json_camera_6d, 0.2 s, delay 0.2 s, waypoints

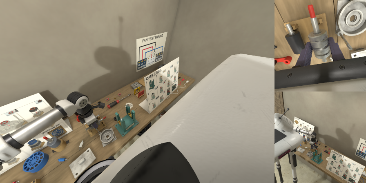R -266 199 566, 0 72 69, 67 52 -53, 39. Base. Camera 606, 0 -72 -69
{"arm": {"position": [-0.266, 0.199, 0.566], "rotation": [0.745, -0.462, 0.481, 0.667, 0.519, -0.535], "gripper": 0.039}, "base": [0.000, 0.000, 0.000]}

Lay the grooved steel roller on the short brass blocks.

{"arm": {"position": [-0.236, 0.126, 0.501], "rotation": [0.751, -0.458, 0.476, 0.661, 0.524, -0.537], "gripper": 0.031}, "base": [0.000, 0.000, 0.000]}
